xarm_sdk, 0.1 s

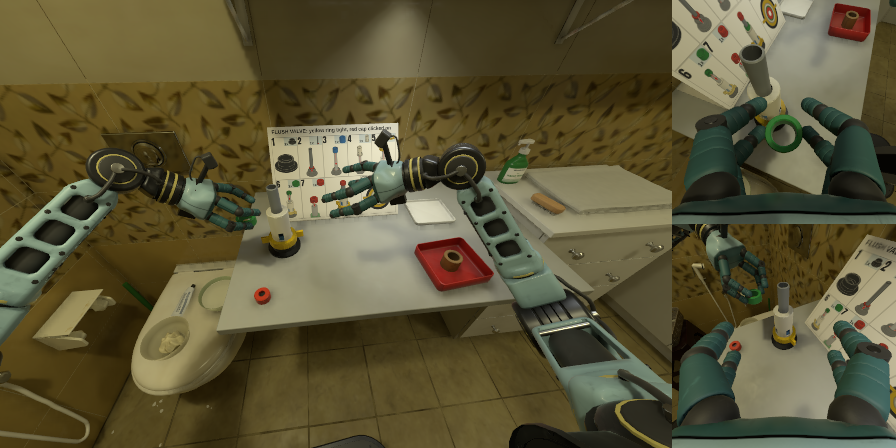R 531 -110 1061, 47 78 -41, 85 -52 0, 104, tips 18 -61 131, 19 60 131, -19 60 131, -19 -60 131. L 570 101 1004, 21 -73 -64, -96 -28 0, 34, tips 18 25 131, 19 -25 131, -19 -28 132, -19 28 132. Base. Head -11 41. Camera 136 -16 1322, 73 -15 -66, -20 -98 0
right.set_servo_cartesian([530.6, -110.4, 1060.7, -179.7, -65.8, 58.4])
right.set_gripper_position(792)
right.move_thumb(18.3, -60.6, 131.4)
right.move_index(18.6, 59.6, 131.2)
right.move_middle(-18.6, 59.8, 130.9)
right.move_ring(-18.6, -60.0, 131.0)
left.set_servo_cartesian([569.7, 100.8, 1003.8, 180.0, -49.9, -73.6])
left.set_gripper_position(262)
left.move_thumb(18.4, 25.4, 131.4)
left.move_index(18.6, -25.2, 130.9)
left.move_middle(-18.6, -28.1, 131.7)
left.move_ring(-18.6, 28.0, 131.8)
base.move(0.0, 0.0, 0.0)
head.move(-11.4, 41.3)

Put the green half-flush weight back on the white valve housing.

right.set_servo_cartesian([530.6, -110.4, 1060.8, -179.7, -65.8, 58.3])
right.set_gripper_position(791)
right.move_thumb(18.3, -61.2, 131.4)
right.move_index(18.6, 59.7, 131.2)
right.move_middle(-18.6, 59.2, 131.7)
left.set_servo_cartesian([596.0, 89.0, 1058.1, 179.9, -49.9, -66.6])
left.set_gripper_position(263)
left.move_thumb(18.4, 25.6, 131.4)
left.move_index(18.6, -25.2, 131.0)
left.move_middle(-18.6, -20.1, 130.7)
left.move_ring(-18.6, 21.2, 130.8)
base.move(0.0, -0.1, 0.0)
